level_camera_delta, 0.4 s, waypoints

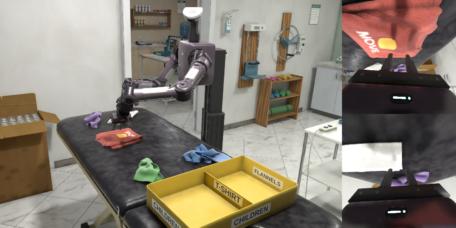R -356 663 2027, -44 88 17, -25 6 -97, 36. L -313 651 1726, -35 81 46, -86 -9 -50, 35. Base. Camera 1576, 0 31 95, 100 -2 0

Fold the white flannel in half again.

R486552507501500493500 L500500500 B500500500
